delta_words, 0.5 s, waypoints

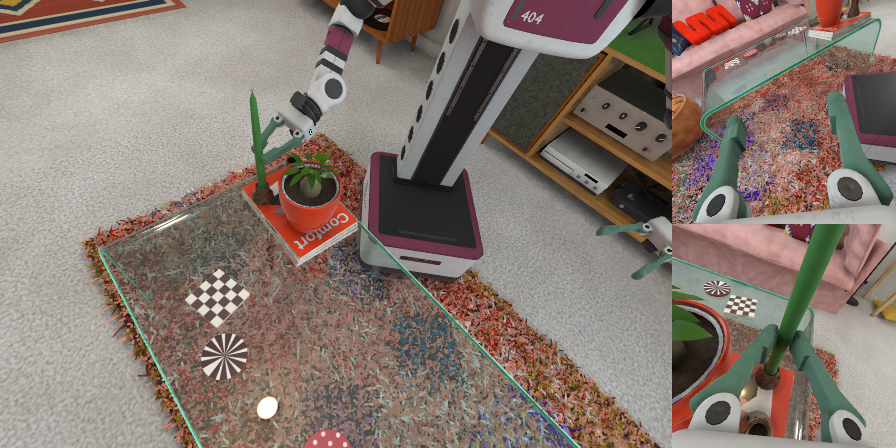R -95 523 533, -65 35 -68, -73 -1 69, 16. L 719 564 367, -93 29 -25, -25 2 97, 100. Camera 1104, 10 82 56, 99 -12 0

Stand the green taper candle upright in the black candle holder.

R right 0 tipaway 0 open 18 L right 0 tipaway 0
